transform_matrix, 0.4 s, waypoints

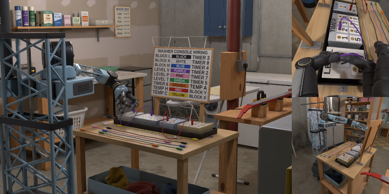R 807 79 99, -16 -79 -59, -99 13 9, 0, tips 0 -12 156, 30 97 176, 0 5 157, -30 94 176. Base. Camera -1437 -1426 607, 83 53 -16, 53 -85 -1
matrix: -0.002 -0.987 -0.160 0.807 -0.600 0.129 -0.790 0.079 0.800 0.095 -0.593 0.099; gripper: 0.000; thumb: 0.000 -0.012 0.156; index: 0.030 0.097 0.176; middle: 0.000 0.005 0.157; ring: -0.030 0.094 0.176
base: 0.000 0.000 0.000

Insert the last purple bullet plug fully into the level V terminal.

matrix: 0.002 -0.987 -0.162 0.806 -0.598 0.128 -0.791 0.076 0.801 0.098 -0.590 0.095; thumb: 0.000 0.007 0.143; middle: 0.000 -0.024 0.134
